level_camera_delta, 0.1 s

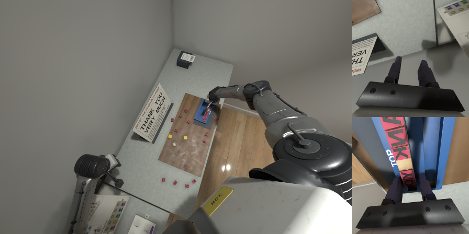R 269 925 464, 1 100 1, -91 0 41, 40. L -299 668 7, 0 100 0, -77 0 -64, 40. Base. Head -40 69. Camera 965, 0 93 36, 100 0 0

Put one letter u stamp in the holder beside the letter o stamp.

R499478500500499500500 L500500500500500500500 B500500500
